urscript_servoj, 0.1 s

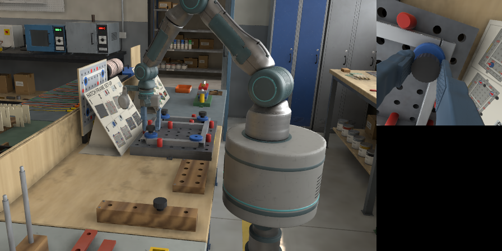R joints 8 41 104 0 34 64, 573 -75 102, 0 0 -100, 95 31 0, 38. Torso joints 254. Base. Camera -217 1200 598, 40 -86 -31, -90 -43 2
servoj([0.1389, 0.7233, 1.8131, 0.0070, 0.5995, 1.1137])
rq_move(147)
set_torso([0.254])
set_base([0.000, 0.000, 0.0000])

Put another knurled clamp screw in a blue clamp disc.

servoj([0.1571, 0.7246, 1.8156, 0.0001, 0.5857, 1.6588])
rq_move(174)
set_base([0.000, 0.000, 0.0003])
